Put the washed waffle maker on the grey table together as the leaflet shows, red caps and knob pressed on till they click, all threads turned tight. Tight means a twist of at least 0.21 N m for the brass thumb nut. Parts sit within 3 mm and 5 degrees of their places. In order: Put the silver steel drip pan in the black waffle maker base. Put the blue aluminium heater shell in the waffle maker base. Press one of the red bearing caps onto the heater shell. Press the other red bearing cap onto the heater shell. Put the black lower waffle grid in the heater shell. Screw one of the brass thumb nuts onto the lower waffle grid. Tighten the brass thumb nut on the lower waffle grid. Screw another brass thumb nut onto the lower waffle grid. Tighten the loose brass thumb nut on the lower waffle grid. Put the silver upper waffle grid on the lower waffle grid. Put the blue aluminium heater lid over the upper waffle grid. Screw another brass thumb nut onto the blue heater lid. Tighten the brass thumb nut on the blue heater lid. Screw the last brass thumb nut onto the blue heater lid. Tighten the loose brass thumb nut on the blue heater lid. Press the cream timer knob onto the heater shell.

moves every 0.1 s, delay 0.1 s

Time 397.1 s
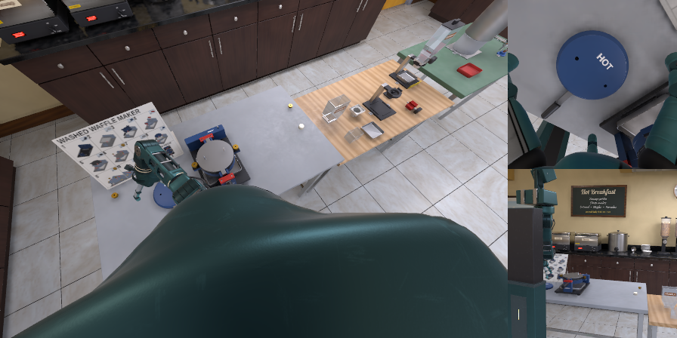C565 R392686316500600500574500568148t500392635i594554638m406554638e453622284

R500520500e500521500
R500520500e500521500
R500517500e501521500
R500510500e501517500
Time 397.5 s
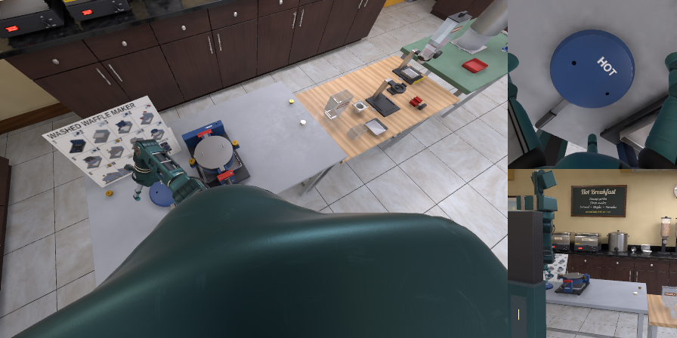C565 R392685316500600500574500568148t500392635i594554638m406554638e453622284

hold
hold
hold
hold
